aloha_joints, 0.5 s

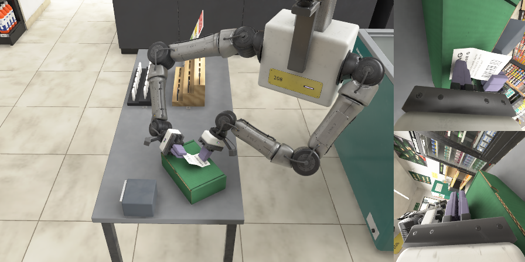R joints 48 70 -88 101 27 40 -89, 467 -280 132, 47 88 0, 44 -24 -86, 4. L joints 39 -10 -77 94 8 -89 -35, 398 -220 91, 51 -27 -82, 72 -38 58, 0. Torso joints 370. Base. Camera 1305 299 1108, -65 -40 -65, -52 85 0
[0.689, -0.167, -1.337, 1.633, 0.146, -1.555, -0.609, 0.00, 0.837, 1.213, -1.539, 1.756, 0.471, 0.700, -1.545, 0.04, 0.370, 0.000, 0.000, 0.000]

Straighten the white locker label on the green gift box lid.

[0.686, -0.164, -1.339, 1.628, 0.149, -1.551, -0.611, 0.00, 0.839, 1.214, -1.538, 1.757, 0.472, 0.700, -1.541, 0.17, 0.370, 0.000, 0.000, 0.000]
